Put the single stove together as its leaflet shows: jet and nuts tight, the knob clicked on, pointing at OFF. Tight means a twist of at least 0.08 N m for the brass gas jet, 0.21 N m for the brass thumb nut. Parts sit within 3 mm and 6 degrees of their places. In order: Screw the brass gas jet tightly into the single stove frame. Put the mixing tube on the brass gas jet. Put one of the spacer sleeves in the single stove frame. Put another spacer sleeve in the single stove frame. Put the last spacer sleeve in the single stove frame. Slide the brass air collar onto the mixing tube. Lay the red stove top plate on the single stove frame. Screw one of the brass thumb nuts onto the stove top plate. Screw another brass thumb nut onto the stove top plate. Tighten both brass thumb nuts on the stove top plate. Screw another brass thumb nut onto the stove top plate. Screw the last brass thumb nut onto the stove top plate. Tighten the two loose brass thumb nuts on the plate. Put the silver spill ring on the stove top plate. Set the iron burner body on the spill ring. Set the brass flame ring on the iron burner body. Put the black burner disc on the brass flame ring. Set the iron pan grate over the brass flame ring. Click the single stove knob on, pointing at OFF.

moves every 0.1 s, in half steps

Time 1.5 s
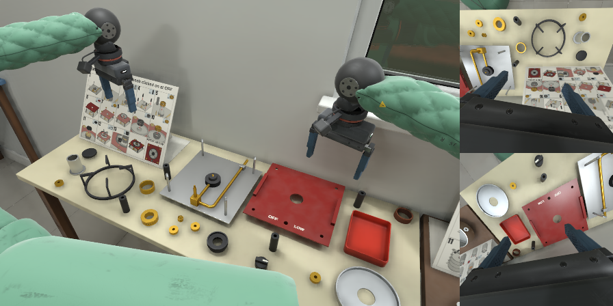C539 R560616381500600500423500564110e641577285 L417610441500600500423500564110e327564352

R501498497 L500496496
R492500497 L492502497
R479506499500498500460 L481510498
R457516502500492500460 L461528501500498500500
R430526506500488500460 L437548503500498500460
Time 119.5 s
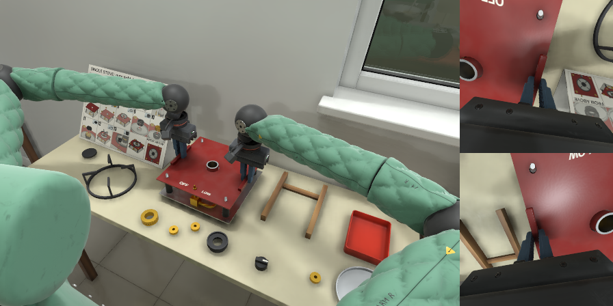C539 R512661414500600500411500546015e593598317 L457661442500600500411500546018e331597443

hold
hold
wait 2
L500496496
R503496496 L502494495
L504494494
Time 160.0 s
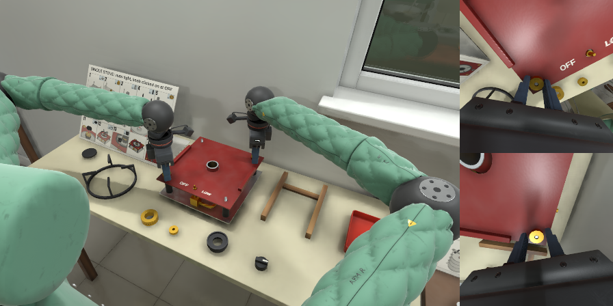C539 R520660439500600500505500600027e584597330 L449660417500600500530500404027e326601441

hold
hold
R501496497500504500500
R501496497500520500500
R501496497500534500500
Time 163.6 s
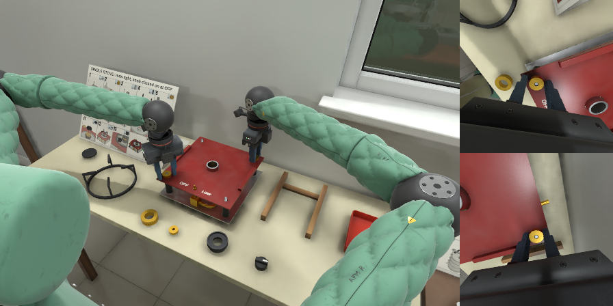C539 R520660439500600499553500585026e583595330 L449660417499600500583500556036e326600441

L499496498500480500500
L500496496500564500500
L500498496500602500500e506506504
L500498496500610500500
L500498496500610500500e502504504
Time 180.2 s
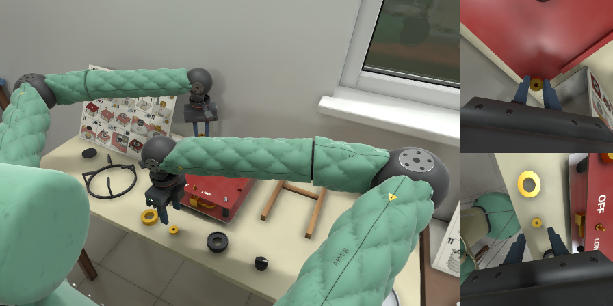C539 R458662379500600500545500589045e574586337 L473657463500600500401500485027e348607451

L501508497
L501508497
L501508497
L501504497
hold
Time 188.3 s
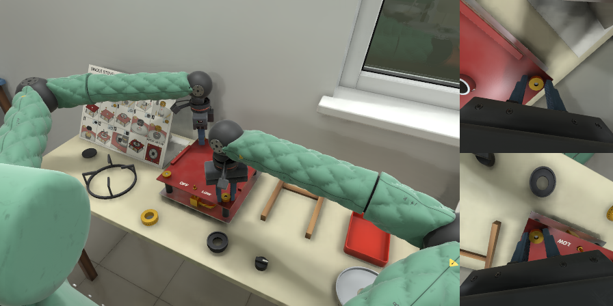C539 R496660393500600500401500485027e595604316 L473660463500600500496500600036e348610451

R499500498501514502490 L501496497500454500500e512498503
R499500498501532502500 L501496497500408500500
R499500498500564500500e499496503 L501496497500392500500e510496502
R499500498500594500500 L501496497500392500500
R499500498500610500500 L501496497500390500500
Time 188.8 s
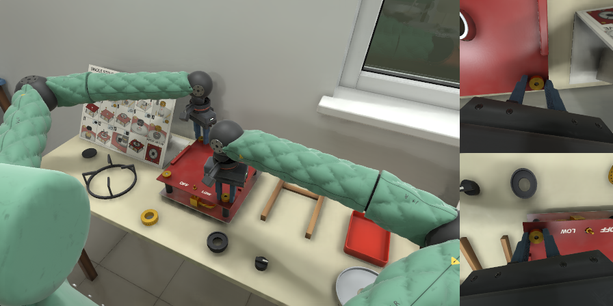C539 R496660393500600500404500528027e595602316 L473660463500600500430500572036e348609451

R499500498500614500500e496488502 L499498498500390500500e508498503
R499500498500614500500 L499496498500390500500
R499500498500614500500 L500494496500390500500
R499500498500614500500e496488502 L500496496500390500500e511500504
R499500498500612500500 L501496497500390500500
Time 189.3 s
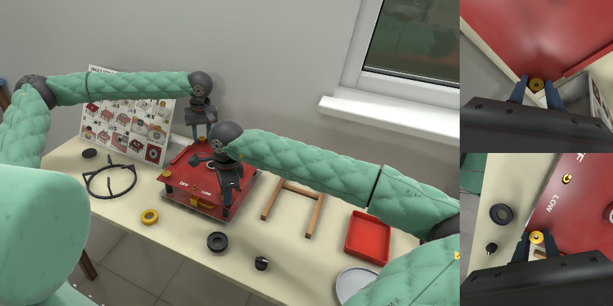C539 R496660393500600500487500599027e595597315 L473660463500600500405500468036e348608451

R499500498500612500500 L499496498500390500500e510494502
R499500498500614500500 L499498498500390500500
R499500498500614500500e495482503 L501496497500390500500
R499500498500612500500 L501496497500406500482
R499500498500612500500 L499496498502482499500
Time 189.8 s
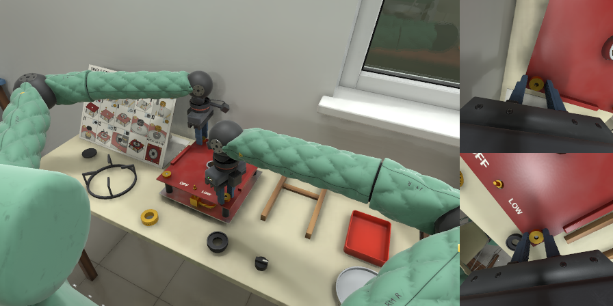C539 R496660393500600500579500561027e594591314 L473659463500600500467500406028e348607451

R499498498500614500500e495482503 L499498498502562499500e508504503
R499498498500614500500 L499498498501602502500
R499498498500614500500 L499498498501614502500
R499498498500614500500e492478502 L499498498500614500500e511506504
R499498498500612500500 L499498498500612500500
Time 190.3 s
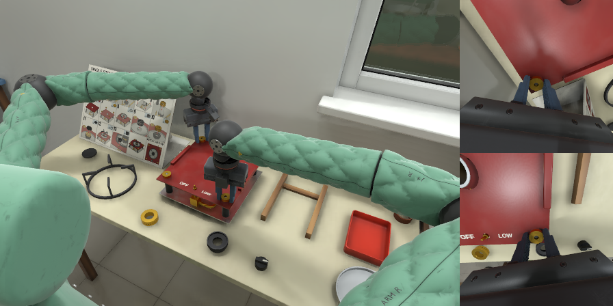C539 R496660393500600500592500462027e592584314 L473660463500600500404500470027e348608451

R499498498500612500500 L499498498500612500500
R499498498500612500500e490476502 L502498499500612500500e511506504
R499498498500612500500 L502498499500610500500
R499498498500612500500 L502498499500610500500
R499498498500612500500e488474503 L502498499500610500500e511506504
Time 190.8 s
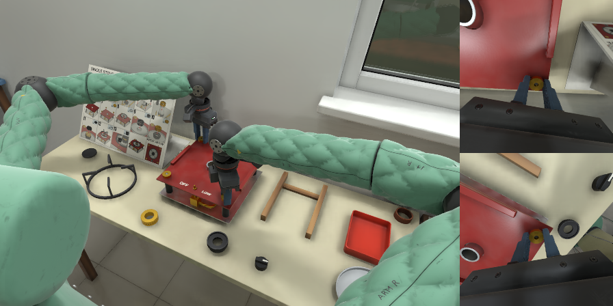C539 R496660393500600500514500401027e589576313 L473660463500600500426500567027e348609451

R499498498500600500510 L502498499500608500500
R501496497500552500509 L502498499500610500500
R500494496500498500500 L502496499500604500500e508504503
R500494496500472500500 L501496497500582500500
R501496497501464502500 L501496497500552500500
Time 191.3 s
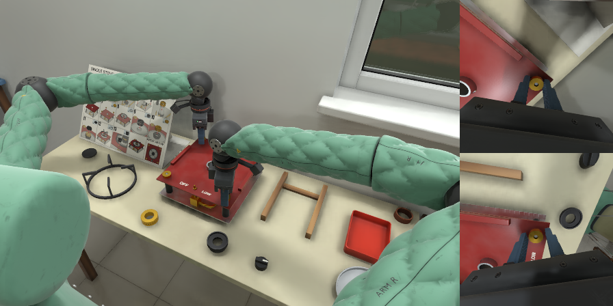C539 R496659392500600500493500400036e588573313 L473660463500600500504500600027e348609451

R501496497501462502500 L501496497500540500500
R501498497502464499500 L501496497500536500500
R501498497502464499500e500514509 L501496497500538500500
R500498496500460500500 L501496497500526500510
R500496496500436500500 L503496496500476500509
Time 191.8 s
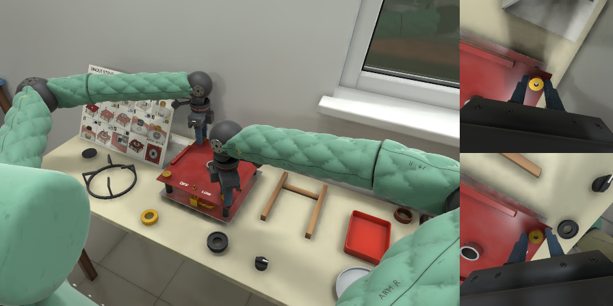C539 R496659392500600500531500405036e590576313 L473660463500600500529500596037e348610451

R499498498500408500500 L503498496500422500500e508500503
R499498498500396500500 L501498497500396500500
R501498497500394500500e506534508 L499496498500390500500e505498502
R501498497500392500500 L499496498500388500500
R499496498502390499500 L499496498500388500500e505498502
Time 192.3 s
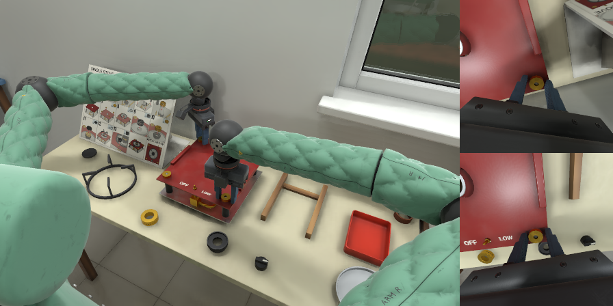C539 R496659392500600500596500472036e592584313 L473660463500600500438500578036e348609451

R499498498502392499500 L501496497500390500500
R501498497500392500500 L501496497502390499500
R500498496500390500500e505534506 L500498496500388500500e507500501
R499498498500392500500 L499496498500388500500
R499496498500392500500 L499494498500388500500
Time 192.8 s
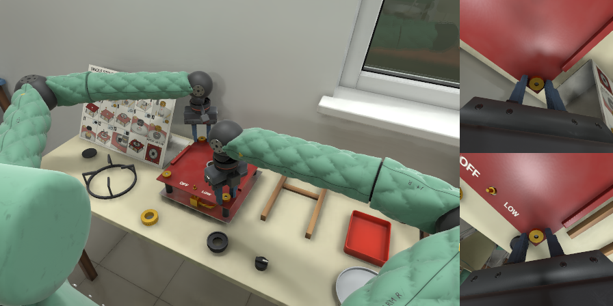C539 R496659392500600500576500565036e594591314 L473660463500600500401500487036e348608451

R499498498500390500500e504530505 L501496497500388500500e509498505
R501498497500392500500 L501498497500390500500
R500498496500392500500 L500496496500392500500
R499498498500392500500e503528505 L498496496500390500500e508498503
R499498498500392500500 L501496497500404500482
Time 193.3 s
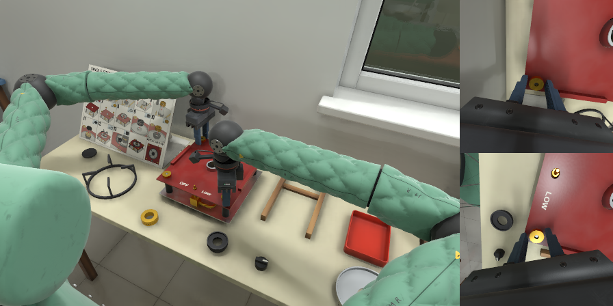C539 R496659393500600500485500599036e595597315 L473660463500600500458500409036e348607451

R501496497500392500500 L501496497502480499500
R501498497500392500500e502524504 L501498497500562500500e509504505
R499498498500394500500 L499496498500602500500
R499498498500390500500 L499496498502612499500
R499498498500392500500e500524504 L499496498500612500500e509504505
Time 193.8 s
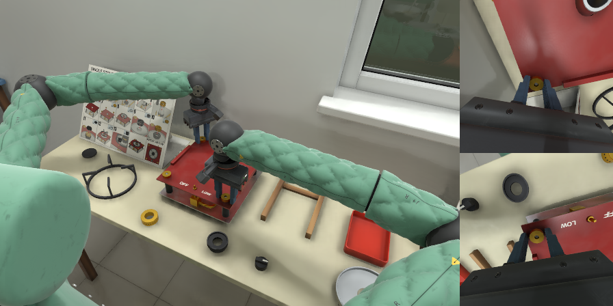C539 R496660392500600500413500550036e595602315 L473660463500600500418500443027e348608451

R500496496500392500500 L499496498500612500500
R500496496500392500500 L500496500502610499500
R501498497500392500500e500522504 L502496499502610499500e511508504
R499498498500392500500 L502496499502610499500
R499498498500398500500 L502496499502604499500
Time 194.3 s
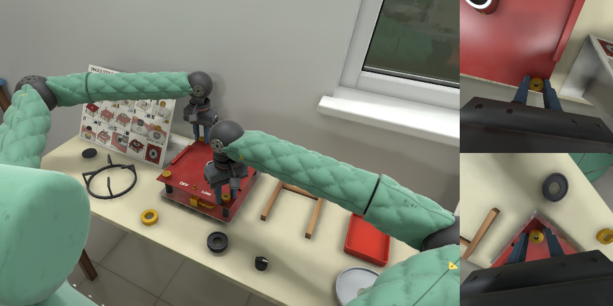C539 R496659392500600500416500445036e596606316 L473660463500600500413500549027e348609451

R499498498500436500500 L502496499500568500500
R501498497502476499500
hold
hold
R499496498500548500482e497494504 L502496499502544499500e505496502
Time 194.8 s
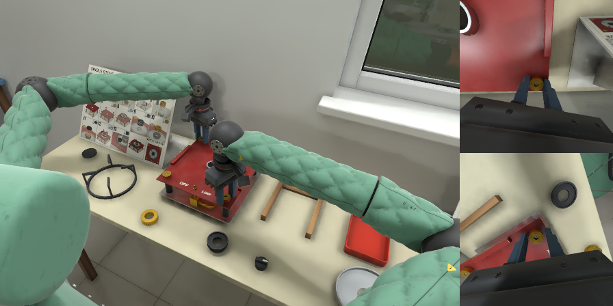C539 R496660392500600500425500433036e596608316 L473660463499600499427500569027e348610451

R499496498500594500500 L502496499502590499500
R501496497500608500500 L502496499502608499500
R501498497501610502500e498490501 L502496499499612498500e510506502
R501498497501614502500 L504496498499612498500
R501498497500614500500 L503496496502596499510
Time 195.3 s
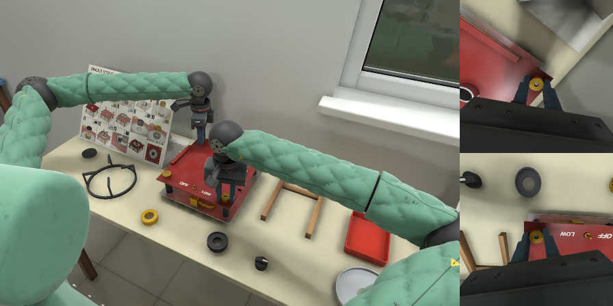C539 R496659392500600500404500528026e595603315 L473660463499600500517500599027e348610451

R501498497500610500500e498488501 L503496496502518499509
R501498497500612500500 L501496497499438498500e510500502
R501498497500610500500 L499496498499398498500
R501498497500614500500 L499496498500390500500
R503498496500612500500e498486501 L501496497500392500500e512498501
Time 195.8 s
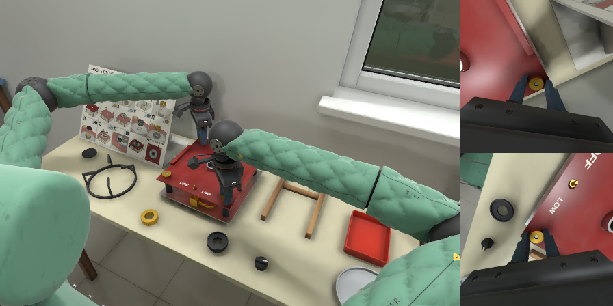C539 R496659393500600500475500597026e595599315 L473660463500600500456500590036e348610451

R503498496500612500500 L501496497500390500500
R503498496500612500500 L500496496500388500500
R503498496500612500500e496484502 L500498496500388500500e509498500
R502498495500614500500 L501496497501388502500
R502498495500612500500 L501494497500390500500
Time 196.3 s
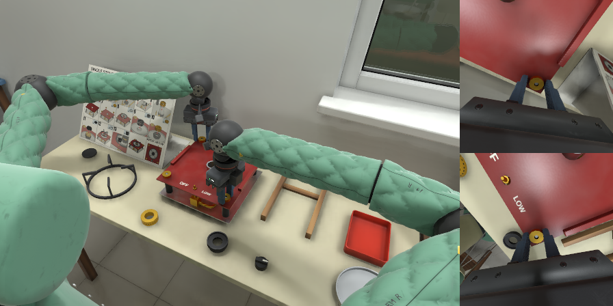C539 R496659393500600500571500570026e594593314 L473660463500600500400500508036e348608451

R502498495500612500500e493482503 L501498497500390500500e507500501
R502498495500610500500 L499496498500390500500
R502498495498612501500 L501494497502388499500
R502498495498610501500e491478504 L499496498500390500500e507498501
R500498496498614501500 L501496497500388500500
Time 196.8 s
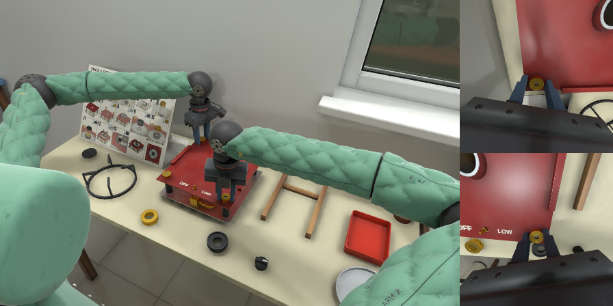C539 R496660393500600501597500476026e593586313 L473660464500600500441500419036e348607451

R500498496498614501500 L501496497500404500483
R500498496498612501500 L500498496500480500500
R500498496500610500500e488474503 L499498498500564500500e508502503
R500498496500612500500 L499496498500602500500
R500498496500610500500 L499496498502610499500
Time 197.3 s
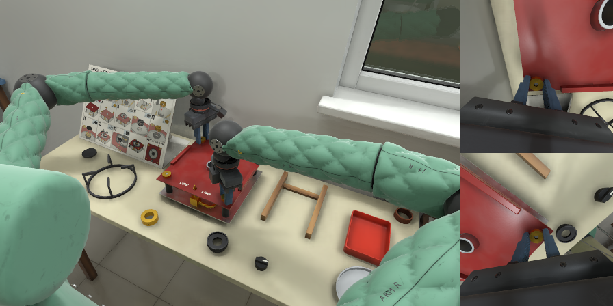C539 R496660393500600500539500408026e590578313 L473660463500600499432500427026e348607451

R500498496498614501500e486472504 L499496498502614499500e508508503
R500498496498598501510 L500496500500612500500
R500498496500520500509 L500496500500612500490
R500498496500436500500 L502496499500610500500e511508504
R501498497500396500500 L502496499502612499500
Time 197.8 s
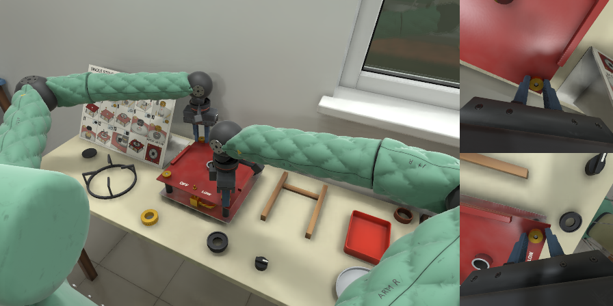C539 R496660392500600500511500401035e589574312 L473660463500600500405500531026e348609451

R501498497500388500500 L502496499502610499500e508504503
R499496498500388500500 L502496499500612500500
R499496498500388500500 L502496499500612500500e508502503
R501498497500388500500e506536508 L502496499500612500500
R501498497502388499500 L502496499499610498500
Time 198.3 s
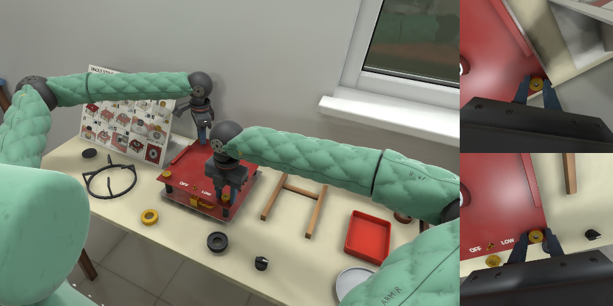C539 R496659392500600500591500459035e592584313 L473660463499600500478500597026e348609451

R499498498502390499500 L502496499499610498500
R499500498500390500500e504534509 L504496498499596498510
R501498497500388500500 L503496496500520500500
R500496496500388500500 L501496497500438500500e505498502
R500496496500386500500 L501496497500396500500
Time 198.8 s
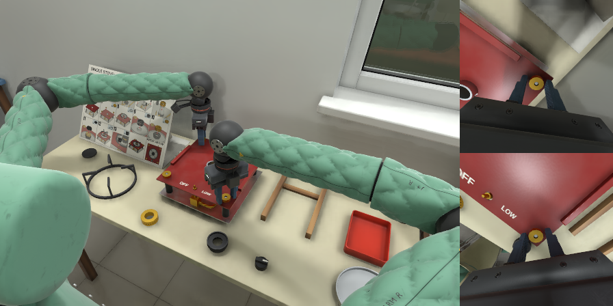C539 R496660392500600500582500557035e594591314 L473660463500600500495500600036e348610451

R499496498500388500500e503530507 L499496498500388500500
R499498498500388500500 L500496496502388499500
R499498498500388500500 L499496498502388499500e510496502
R499498498500388500500e504528505 L501496497500390500500
R501498497501388502500 L501496497500390500500
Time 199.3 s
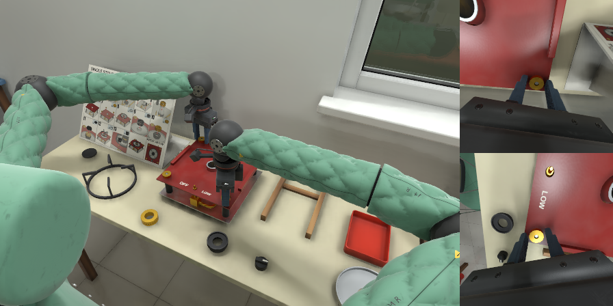C539 R496659393500600500492500600035e595597315 L473660463500600500412500547036e348608451

R500498496500388500500e501526506 L500498496500388500500
R501498497502390499500 L499498498500392500500
R499496498500390500500 L499496498500392500500e505498502
R499498498500388500500 L501496497500388500500
R499498498500388500500e500520504 L501494497502388499500e508496503
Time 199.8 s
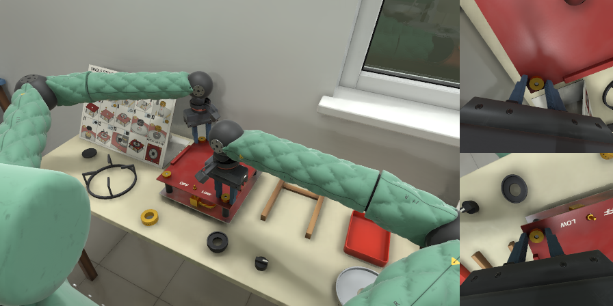C539 R496660393500600500410500544035e595602315 L473660463500600500414500449036e348608451

R501498497500390500500 L501496497502392499500
R500496496500388500500 L498496496500390500500e505498502
R498498496500390500500 L498498496500406500482
R499498498500390500500 L501496497500482500500
R499498498500396500500e500518504 L501496497500554500500
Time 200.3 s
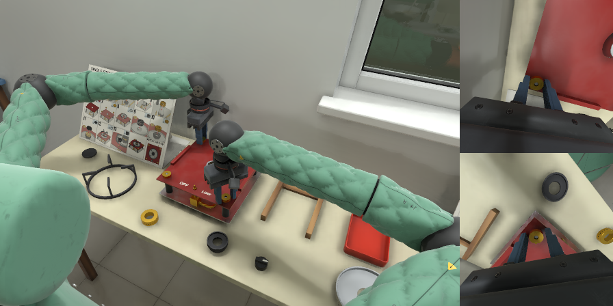C539 R496660392500600500416500446035e596607316 L473660463500600500456500410027e348607451

R501496497502434499500 L501496497500558500500
R501496497502476499500
hold
hold
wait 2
R501498497500546500483 L501496497500546500500e508502503
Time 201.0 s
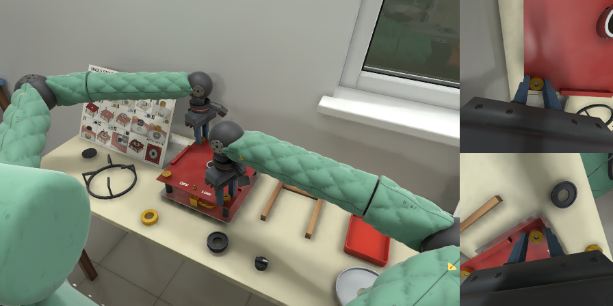C539 R496660392500600500428500431035e596607316 L473660463500600500440500420027e348608451

R501498497500592500500 L501496497500592500500
R499496498500610500500 L501496497500610500500e508502503
R499496498500610500500 L501496497500610500500
R499496498500610500500e500488500 L501496497500608500500
R501496497500612500500 L501496497500610500500
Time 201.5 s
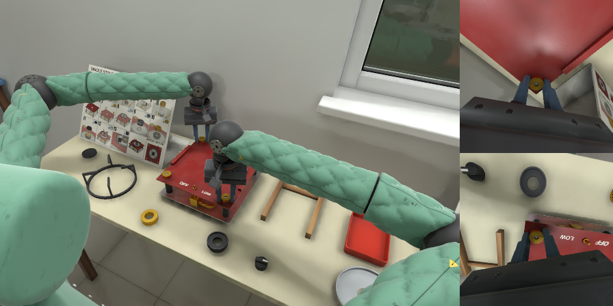C539 R496660392500600500402500518026e595604316 L473660463500600500400500501027e348608451

R501496497500612500500 L501496497500612500500e511508504
R501496497500614500500 L501496497500612500500
R501496497500612500500e498486501 L501496497500610500500e505506502
R503496496500612500500 L501496497500610500500
R503496496500610500500 L501496497500610500500
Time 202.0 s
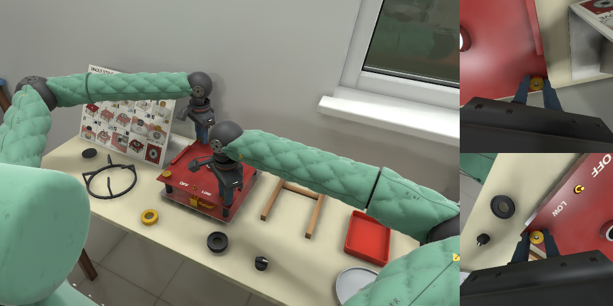C539 R496660392500600500455500590026e595599315 L473660463500600500440500580027e348609451

R503496496500614500500e496484502 L501496497500612500500e507506501
R503496496500610500500 L501496497500608500500
R503496496499610498500 L501496497500594500510
R503496496499614498500e495480503 L501496497500522500509e508502503
R502496495499612498500 L501496497500438500500
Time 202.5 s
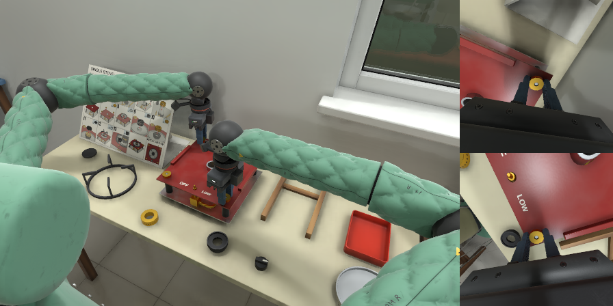C539 R496660393499600500564500577026e594593314 L473660463500600500522500598033e348610451

R502496495499610498500 L501496497500398500500
R502496495500612500500e494480501 L499496498500388500500e508500503
R502496495500612500500 L498496496500388500500
R501496493497612499500 L498496496500390500500
R501496493498610501500e491478504 L501496497500392500500e510498502
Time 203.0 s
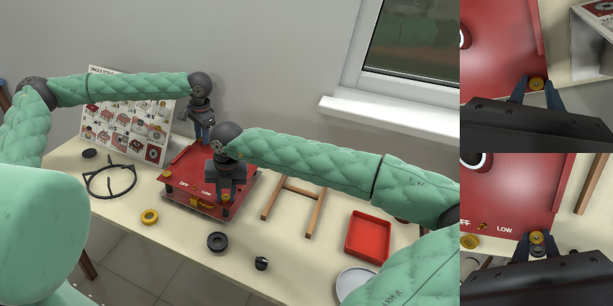C539 R496660393500600501599500485026e593587314 L473660463500600500431500572036e348610451

R501496493498612501500 L501496497500388500500
R499496494498612501500 L501494497500388500500
R499496494498610501500e488476503 L499498498500390500500e508500503
R499496494498612501500 L501496497500388500500
R499496494498610501500 L500496496500392500500
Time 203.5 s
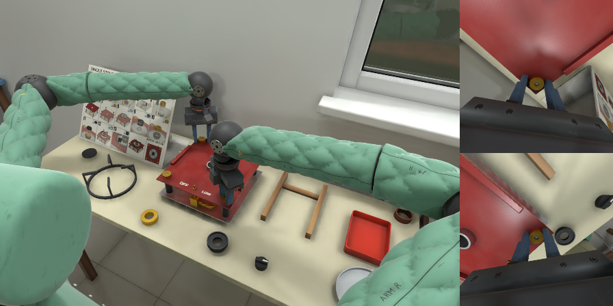C539 R496660393500600500537500407026e591578313 L473660463500600500403500477036e348608451

R500496496500610500500 L501496497500392500500e508500503
R498496496500596500510 L499496498500390500500
R498496496500520500509 L499496498502390499500e510496502
R498496496500438500500 L499498498500406500483
R498496496500398500500 L501496497500482500500
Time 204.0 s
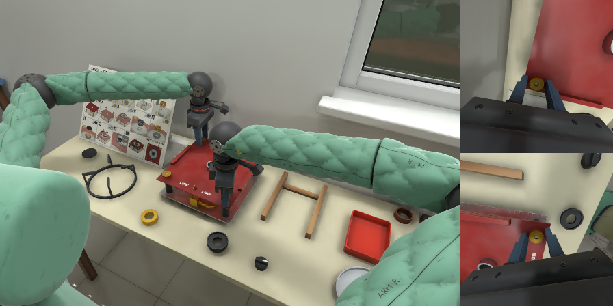C539 R496660393500600500491500400035e590576313 L473660463500600500458500409036e348607451

R501498497500392500500e509536509 L500496496500564500500e512504501
R501498497500392500500 L501498497500602500500
R501496497500392500500 L501498497502610499500
R501498497500392500500 L501498497500610500500e508504503
R501498497500392500500e504534509 L501498497500610500500
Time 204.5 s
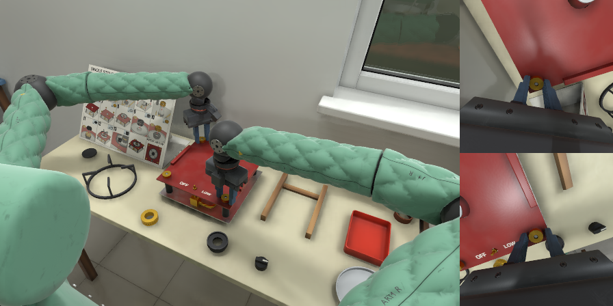C539 R496660392500600500585500447035e592584313 L473660463500600500408500461027e348608451

R499498498500392500500 L501498497500610500500
R499498498502390499500 L501498497500612500500
R499498498500392500500e507532506 L501498497500610500500
R500498496500392500500 L501498497500610500500
R500496496500392500500 L501496497500610500500e508504503
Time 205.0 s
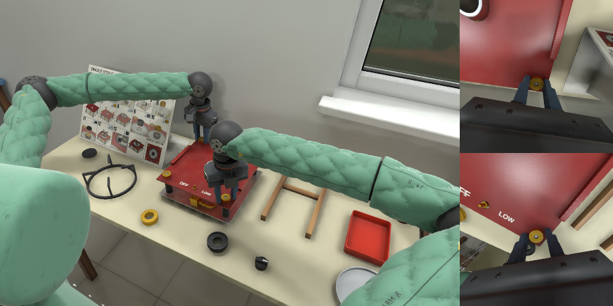C539 R496660392500600500590500544035e594591314 L473660463500600500419500559027e348609451

R499498498500392500500 L501496497500610500500
R499498498500392500500e504524505 L501496497500610500500
R499498498500392500500 L501496497500610500500
R501496497500392500500 L501496497500610500500e508504503
R501498497501392502500 L501496497500596500510
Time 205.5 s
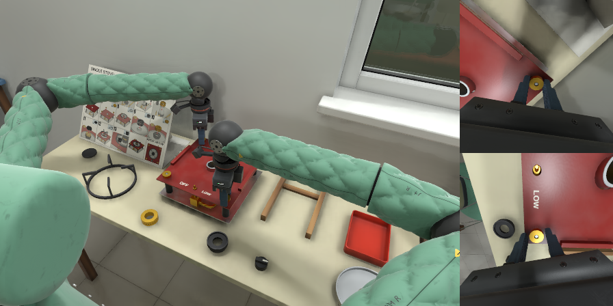C539 R496660393500600500512500599035e595596315 L473660463500600500508500600027e348610451

R501498497501392502500 L501496497500520500509
R499498498500390500500e503524505 L501496497500440500500
R499496498500392500500 L499498498500398500500
R498496496502392499500 L499498498500390500500e505498502
R500498496502392499500 L499498498500390500500
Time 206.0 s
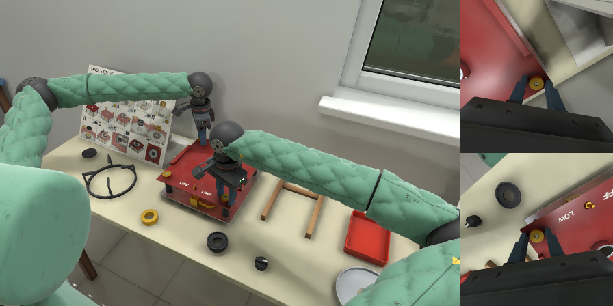C539 R496660392500600500422500563035e595602315 L473660463500600500465500594036e348610451

R501498497500392500500e497522508 L501494497500390500500
R501498497500392500500 L501496497500390500500
R499498498500404500482 L501496497500390500500e508500503
R499498498500478500500 L500496496500390500500
R499496498500558500500e497492504 L501494497502388499500e507496501
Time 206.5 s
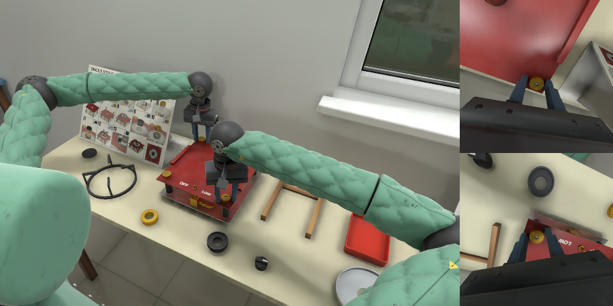C539 R496660393499600500400499493035e596606316 L473660463500600500402500519036e348609451

R501498497500600500500 L499498498502390499500
R501498497499600498500 L499496498500398500500
R501496497499562498500 L501496497500438500500e508500503
R501496497500524500500 L501498497500476500500
hold
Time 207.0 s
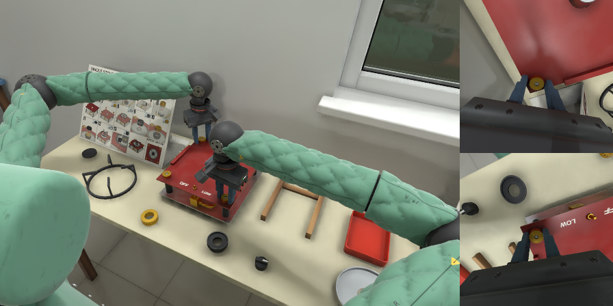C539 R496660393500600500416500555027e595603315 L473660463500600500413500451036e348608451

hold
R501496497500542500500 L501496497500544500482
R501496497500586500500e496490502 L501496497500588500500e509506505
R501496497500606500500 L500496496500604500500
R501496497500608500500 L501496497500606500500
